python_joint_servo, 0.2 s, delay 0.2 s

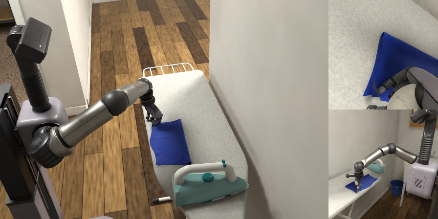R joints 117 -9 58 76 114 70 -68, 459 157 900, -32 24 -91, 73 -55 -41, 15, tips 13 20 105, 13 58 106, 6 36 62, -8 34 56. Torso joints 723. Camera 376 -1094 1892, 9 80 -59, 99 -16 -6
arm.servo_j([2.033, -0.162, 1.015, 1.331, 1.992, 1.220, -1.193])
arm.gripper.move(0.015)
arm.move_thumb(0.013, 0.020, 0.105)
arm.move_index(0.013, 0.058, 0.106)
arm.move_middle(0.006, 0.036, 0.062)
arm.move_ring(-0.008, 0.034, 0.056)
torso.move(0.723)

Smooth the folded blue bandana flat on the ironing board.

arm.servo_j([2.093, -0.087, 1.056, 1.337, 2.022, 1.289, -1.266])
arm.move_thumb(0.013, 0.020, 0.104)
arm.move_index(0.013, 0.059, 0.105)
arm.move_ring(-0.008, 0.034, 0.055)
